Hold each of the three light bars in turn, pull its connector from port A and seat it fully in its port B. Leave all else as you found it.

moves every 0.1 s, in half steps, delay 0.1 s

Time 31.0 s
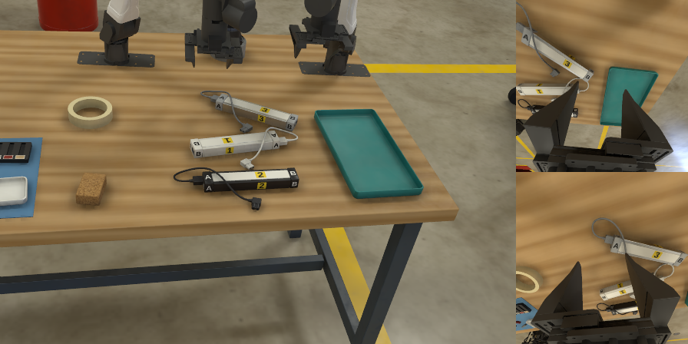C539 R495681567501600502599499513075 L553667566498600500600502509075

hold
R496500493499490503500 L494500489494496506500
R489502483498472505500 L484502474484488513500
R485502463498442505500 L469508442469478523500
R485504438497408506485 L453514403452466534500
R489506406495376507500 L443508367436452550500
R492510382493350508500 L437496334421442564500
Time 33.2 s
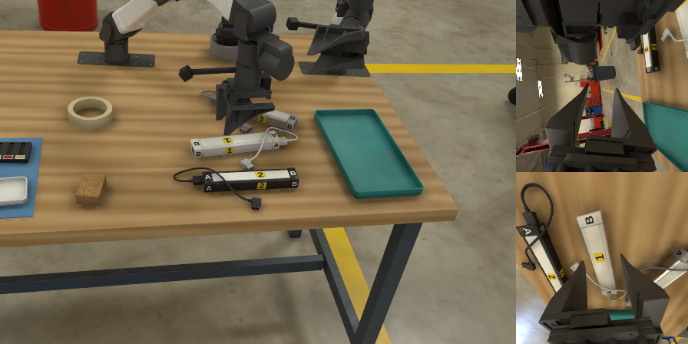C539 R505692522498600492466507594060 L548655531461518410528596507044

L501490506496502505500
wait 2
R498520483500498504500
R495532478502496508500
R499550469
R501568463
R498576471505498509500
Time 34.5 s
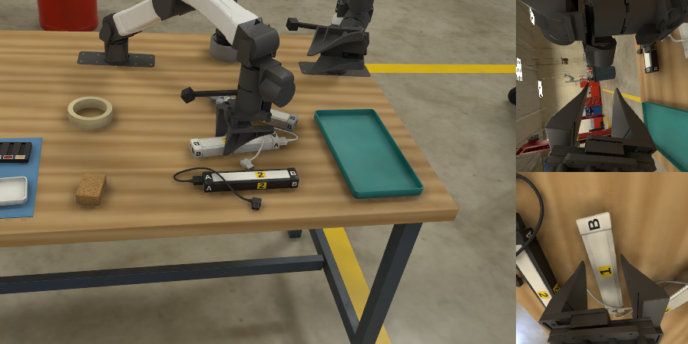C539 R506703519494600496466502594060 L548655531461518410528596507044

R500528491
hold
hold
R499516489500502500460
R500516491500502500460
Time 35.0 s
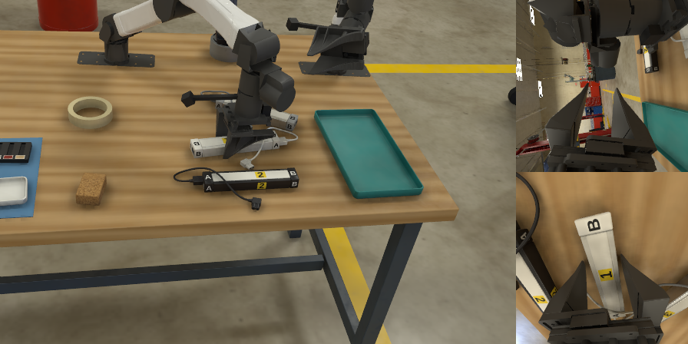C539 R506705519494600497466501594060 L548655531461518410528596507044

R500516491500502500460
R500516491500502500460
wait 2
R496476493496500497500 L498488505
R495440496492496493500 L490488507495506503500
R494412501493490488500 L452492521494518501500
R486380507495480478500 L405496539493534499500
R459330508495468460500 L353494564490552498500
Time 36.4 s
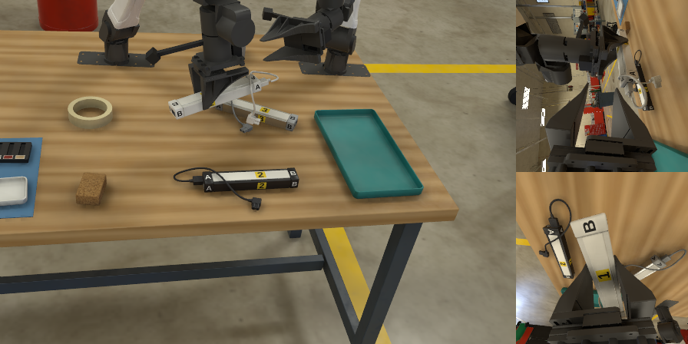C539 R488670519520597490455518587040 L521656544434517427529596496044

R494482501496490488500
hold
R515496499498496492500
hold
hold
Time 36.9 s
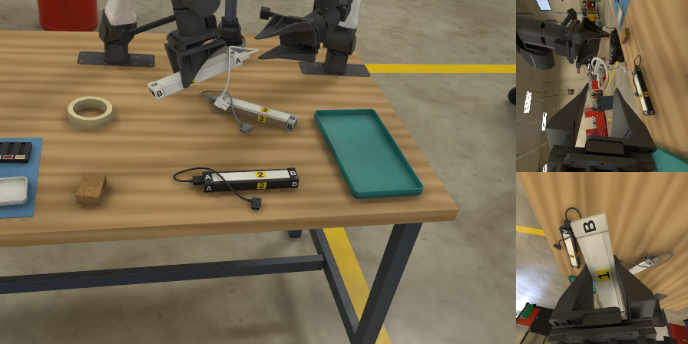C539 R483666520524596489453522586040 L520655545433516427529596495044

hold
hold
hold
hold
hold
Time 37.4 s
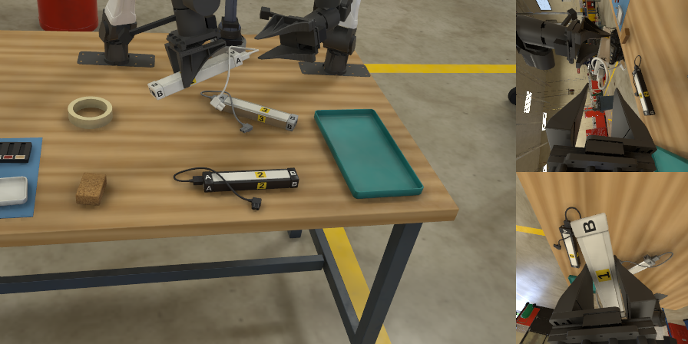C539 R483666520525596489453522586040 L520655545433516427529596495044

hold
hold
hold
hold
hold
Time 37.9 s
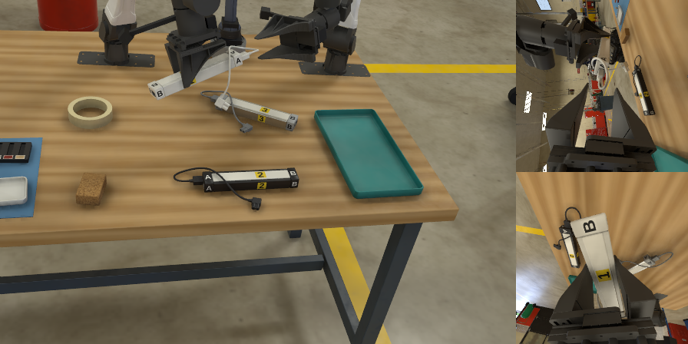C539 R483666520525596489453522586040 L520655545433516427529596495044

hold
hold
hold
hold
hold
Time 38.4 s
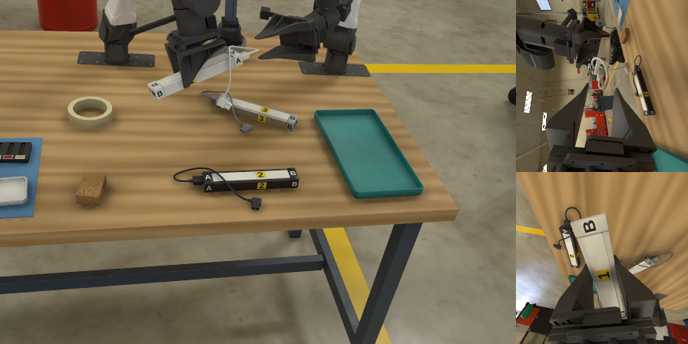C539 R483666520525596489453522586040 L520655545433516427529596495044

L491488496
L489492492495510496500
L483498484495516491500
L469492471493518490500
L457486457
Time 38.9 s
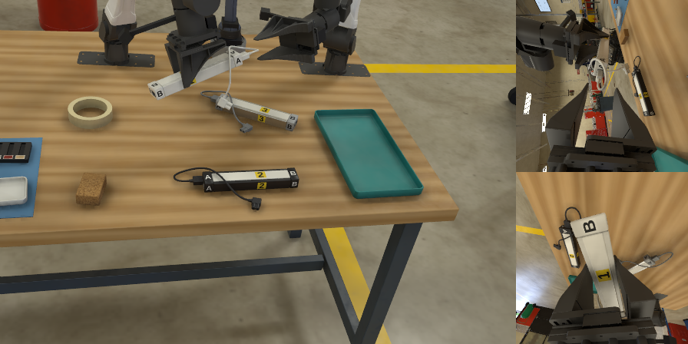C539 R483666520525596489453522586040 L519655544432517429530595494044

L454486447494506497500
L455490445494498501500
L461496457496498502500
L470496468495496503460
L483486477495496503460
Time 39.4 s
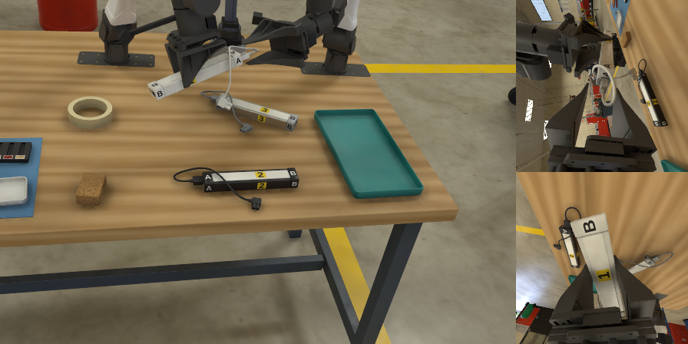C539 R483666520525596489453522586040 L512656536429518432532595493044

L491478482493496504460
L492474484493498504480
hold
hold
hold
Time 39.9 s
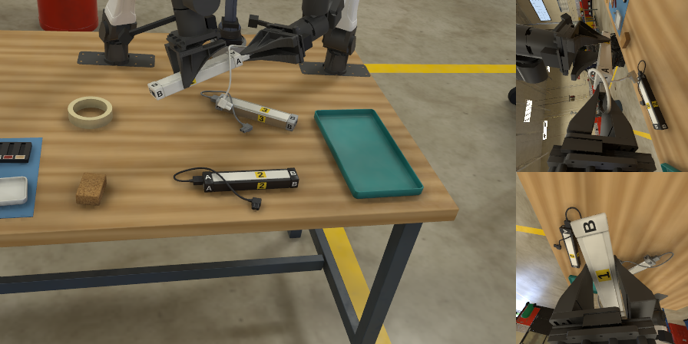C539 R483666520525596489454522586040 L511656535430518431532595492010

hold
R508494498497498495500 L496482488
R490498489495502503500 L504484495
R466500479491508514500 L514486504496500502500
R443502469489514522500 L521486505496498500500
R422502460486518530500 L525484505
R404498451483522536500 L531482504494496501500
R388496446482526543500 L537478505
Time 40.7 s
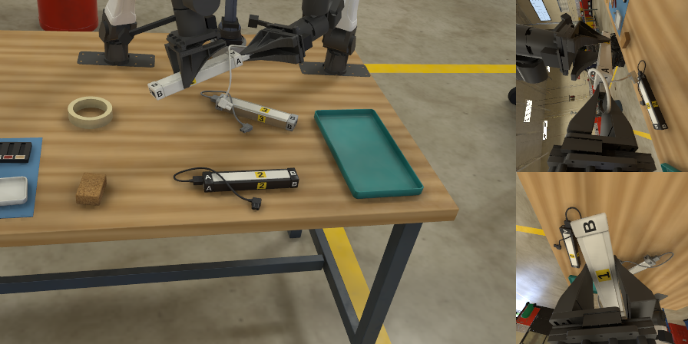C539 R482666519524596488454522586040 L512656535430518431532595492010

R376496441480528547500 L541476505492494502500
R367494437478530552500 L544474506
R361494433478530552500 L544472506489494501500
R382496447483526545500 L535470506
R436498473 L515484512494500501500
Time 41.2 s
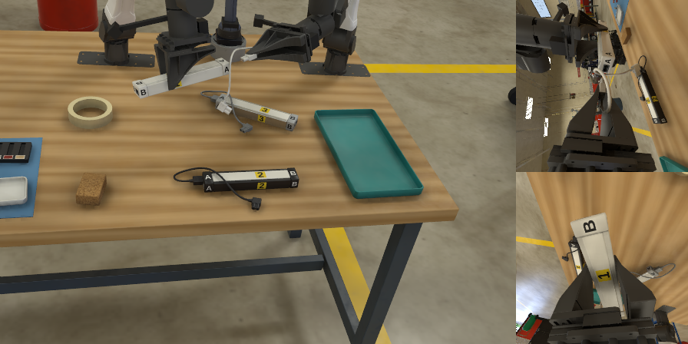C539 R468665512507598479460522589040 L517653535433515428531595491010

hold
hold
hold
hold
hold
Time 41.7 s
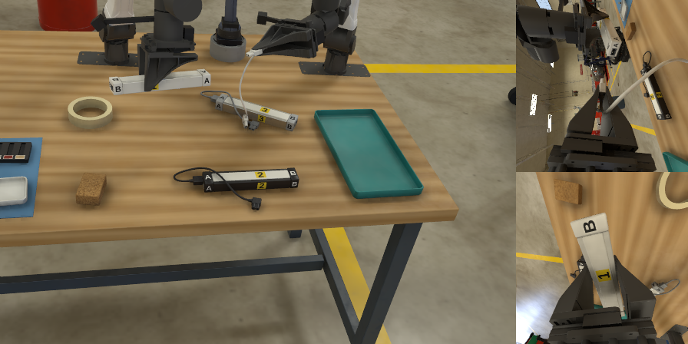C539 R464665511499597476461522590040 L518653535433514427531595490010

hold
hold
hold
R512508519512508485500 L505500509
R529514541523514463500
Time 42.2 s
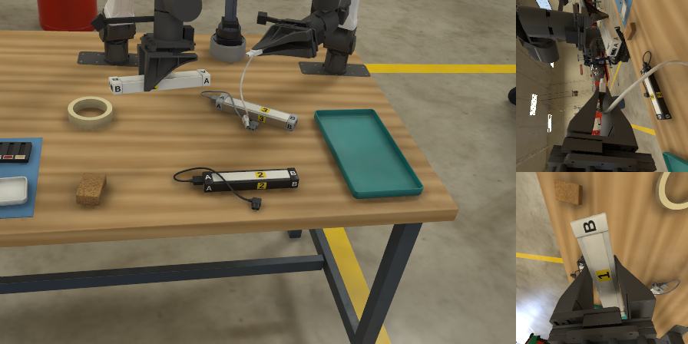C539 R464665511499597476461522590040 L518653535433514427531595490010

R541522569538530444500
R545524589548552432500 L505500509
R536518603556580434500
R528506612560604443500
R523486603557628458500 L505500509497502499500
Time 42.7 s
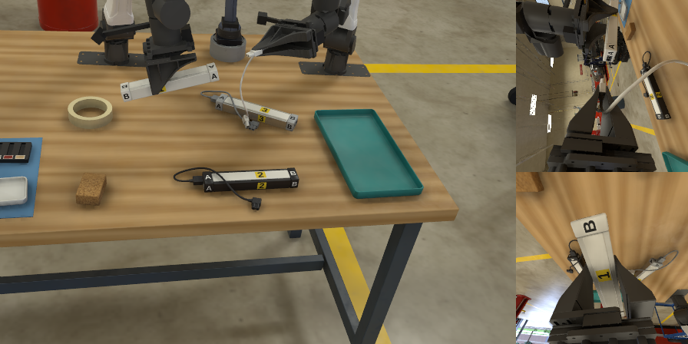C539 R469672521524597496492506600039 L518653535433515427531595491010

R522472593552646475500
R527466581553658485500
R536468572554664492500
R544468563557666492500
R551468554558668494500
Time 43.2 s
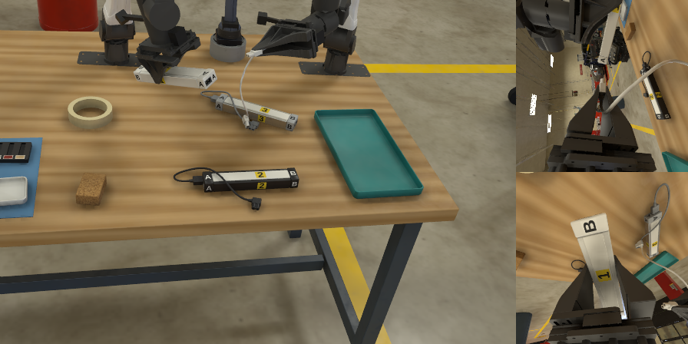C539 R473670532531595500566479572039 L518653535433515427531595491010

R558464542557668492500
R561462529557668492500
R562460515555666493500
R562458501555664493500 L503500510
R561458491553660493500 L502504512500504500500
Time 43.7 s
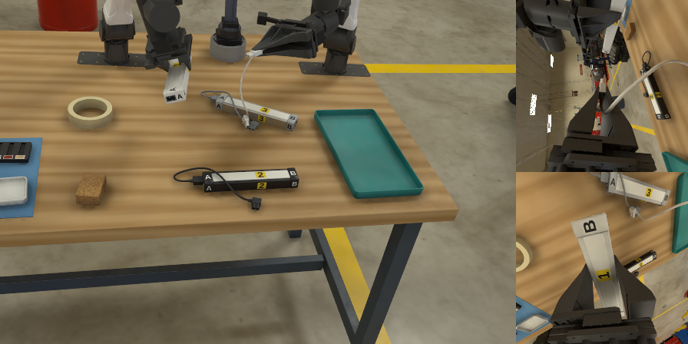C539 R482668536531595500594470486039 L518653535433515427531595491010

R559458483549656494500 L500508518504508500500
R555458476542642494500 L493510529508512503500
R550458474533624494500 L487514539513518502500
R541456474522600495500 L484518547515520503500
R534456480512576496500 L480520551518524504500
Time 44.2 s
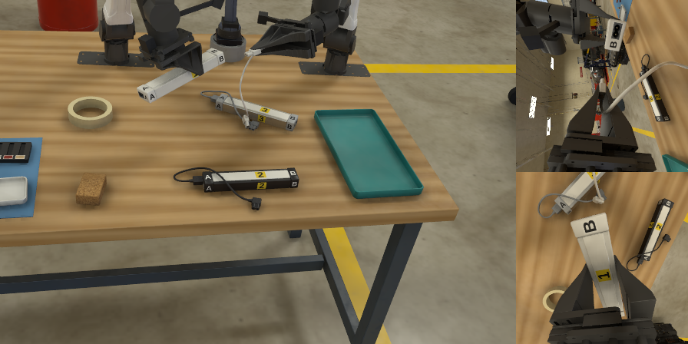C539 R490665532531595501556483419039 L517654537429515431530595490010

R527456488 L481522553521522505500
R520456491 L482520552520522503500
R515456494489516497500 L486516546
R512454496 L489514540
R510456497485502497500 L490510532
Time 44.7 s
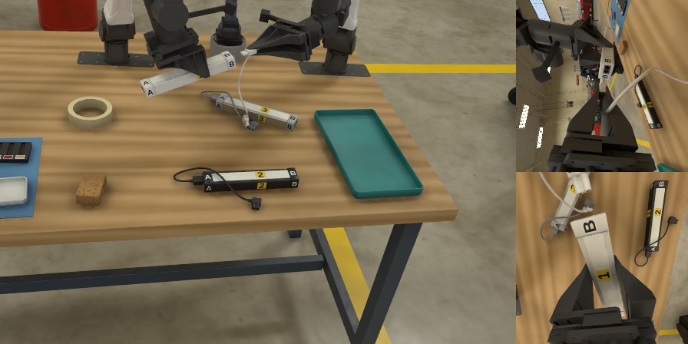C539 R493665532530595501539489409039 L515656542424519438528596494010

R507456496 L493508526
L493506522508506503500
hold
R503460496486502496500
hold
R504462498
R509468500491502496500 L494510519510504502500
R515476503494502497500 L495514516514504501500
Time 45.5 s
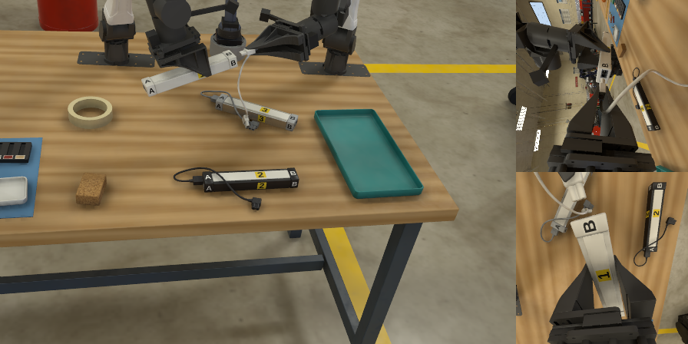C539 R494664532530595500539488409039 L514656542423519439528596494010

R521478505 L493516517516502501500
R524478508 L493516517517502502500
R521480505494500497500
R517480502 L492512515
hold
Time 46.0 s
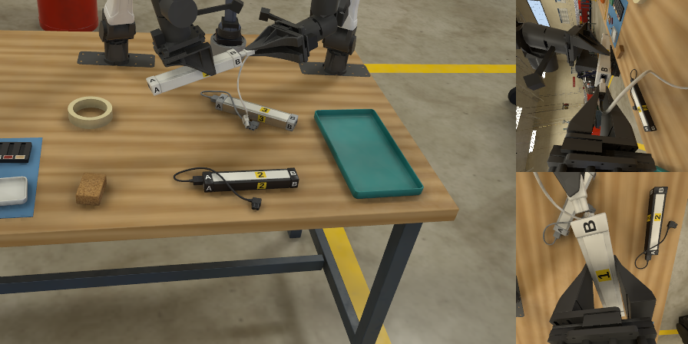C539 R496664533530595501540488409039 L514657543423520440527596498010

L496510514
L496510514509504500500
hold
L498510513
hold
R508478498
R513474500495502491500 L497504511505502502500
R520468503498502488500 L497502508503502501500
R520468503
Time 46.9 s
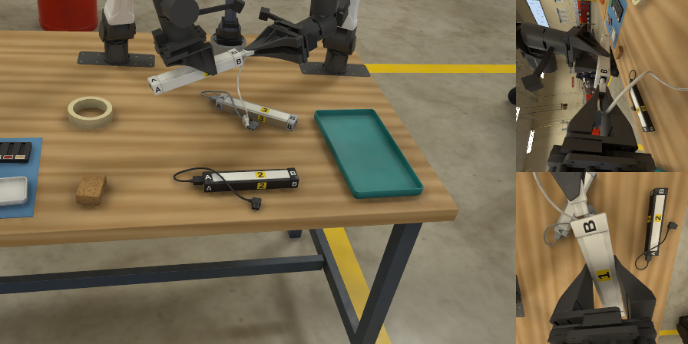C539 R497664534530595501539489409039 L514657543423521440527596498010

R521468505500500487500
R524464508499498485500 L497502511
R531462511500496482500 L495504512504504500500
R539456518500496479500 L491504514
R546450523502494474500 L490506515
R547448525 L490506515504506500500
hold
R546450523
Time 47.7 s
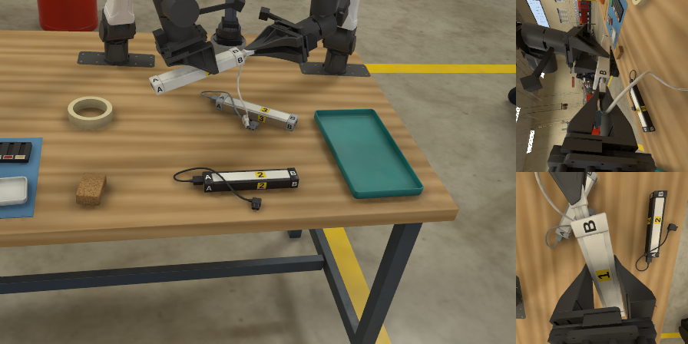C539 R498663534532595502539489409039 L514657543423521440527596498010

L490508515
R546450523
R556444534506490472500 L487510514
R570436547508488469500 L482514514
R593422564513482459500 L477518517507508496500
R615404584518478448500 L472526519510510497500
R633388602521472437500 L469532523512512496500
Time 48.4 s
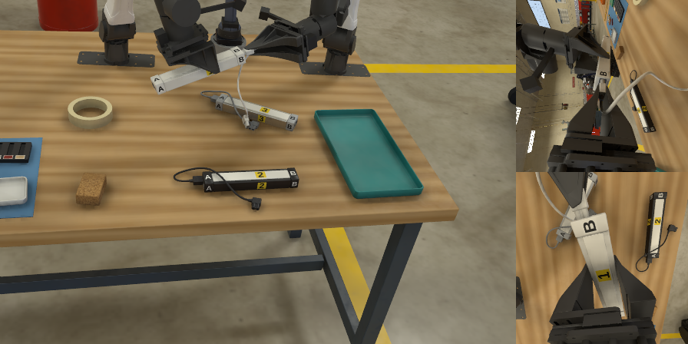C539 R499663535532595502539489409039 L513657543423520440527596498010

R648372617527468427500 L465538528513514495500
R660358631529464419500 L461544530515514494500
R668346642531460413500 L458548531517516493500
R673338648533456408500 L456550532
R674332650534454405500 L457554534519516492500
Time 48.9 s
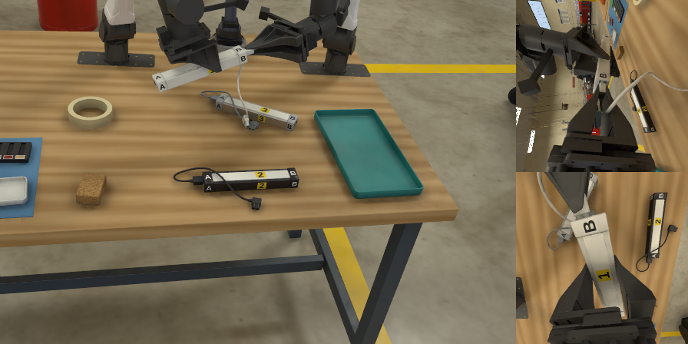C539 R501662536532595503540489409039 L513657544422521441527596498010

R672330651 L456552532
R666336643532456406500 L458550531517516493500
R640368611525466423500 L467540524513512495500
R607406575517478446500 L479528516509508495500
R569442540507488467500 L489516506505504497500
R530474509501496486500 L498504496502500499500
R502494490497502499500 L505496493498498501500
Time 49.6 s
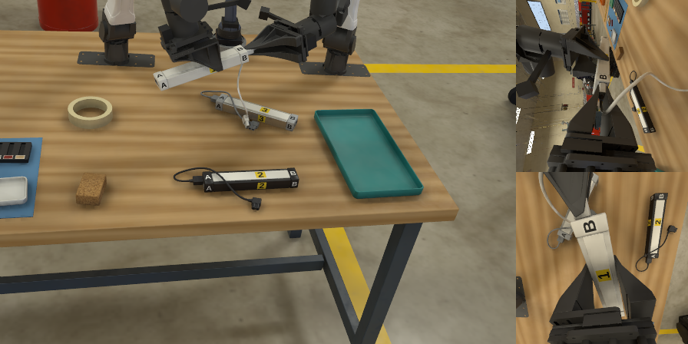C539 R500662535530596501539489409039 L514657543423521440527596498010

R479508477494506510500 L511490490496496502500
R476512476493506513500 L511488490
R480508479
R496500488495502503500 L503492496498498501500
R515490499497498495500 L499496498498500501500
R519488501499498494500 L497496499
L497496499500500500500
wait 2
L500498500500500500514
L503500505502502499500
R512490498 L513506520504504498500
R511490499497498495500 L530510536507506496500
R510494497495492498500 L557508544507502496500
R507498496491484500500 L591508540507494496500
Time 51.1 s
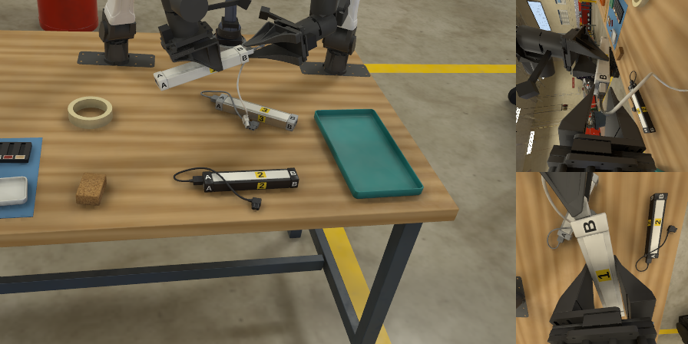C539 R500662535530595501539489409039 L515656544422521440527596498024

R500506500488470504500 L622506517505480497500
R495512503482452509500 L637508493505470497500
R485516506476430515500 L616512484505472497500
R475520509471406518500 L581514487506480499500
R463524508465382523500 L538518500506492499500
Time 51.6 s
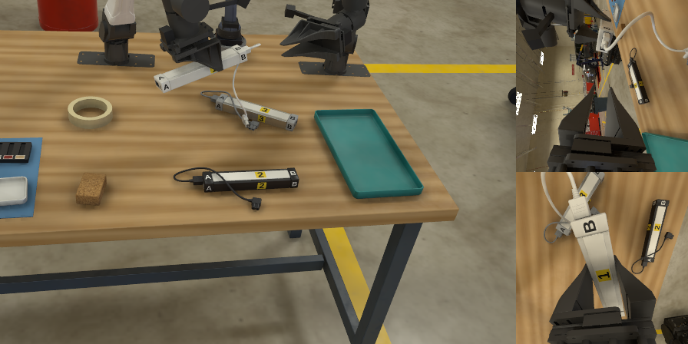C539 R499664536527596500556484419040 L538654542435520427527596502024

R453528505462362527500 L514518509506500499520
R442530497461348530500
R436532486461338534500
R430528474465334537500
R428524463467332540500
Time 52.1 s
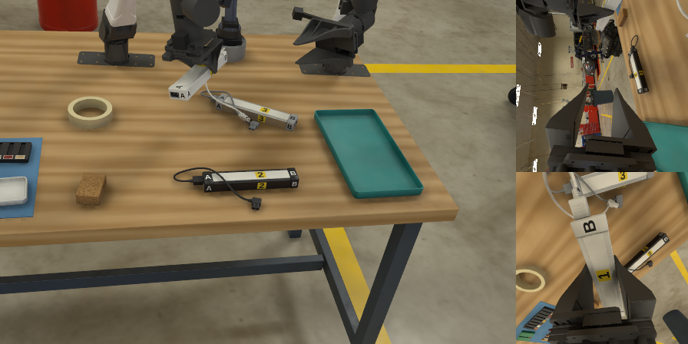C539 R492668536516599495597483482040 L541654541437520425527596503044

R431514451471332540500
R435506442475330543500
R440498430479332545500
R449494421481332549500
R460490415485334553500
